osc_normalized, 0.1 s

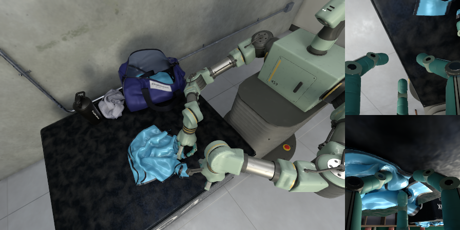R 630 -55 24, 40 22 -89, -1 97 24, 40, tips 0 -27 146, 24 14 147, -24 14 147. L 603 113 107, 3 -1 -100, 13 -99 2, 52, tips 0 34 147, 30 -17 147, -29 -17 147. Camera 766 204 834, -22 -50 -83, -85 52 -9

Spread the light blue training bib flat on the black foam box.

[0.000, 0.000, 0.000, 0.000, 0.000, 0.000, 0.54, 0.000, 0.017, -0.002, -0.010, -0.004, 0.000, 0.010, -0.004, 0.000, 0.000, 0.000, 0.000, 0.000, 0.000, 0.000, 0.26, 0.000, 0.000, 0.000, 0.000, 0.000, 0.000, 0.000, 0.000, 0.000]
